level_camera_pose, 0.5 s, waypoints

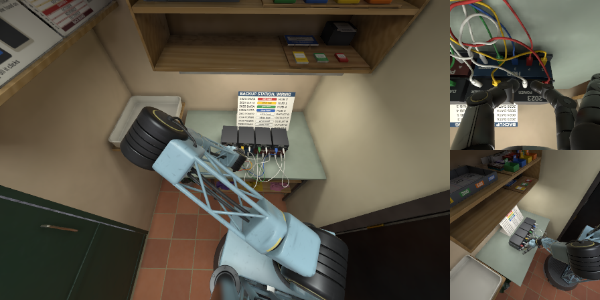R 53 877 576, 0 73 68, -100 -3 3, 22, tips 0 -24 176, 30 124 157, 0 22 178, -30 125 157. Base. Camera 999, 0 83 55, 100 0 0
R513719394500573568400497503022t500500500i500500500m500500500r500500500 B500500500

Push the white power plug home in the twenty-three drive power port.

R513722394500573568400497503022t500501500i500499501
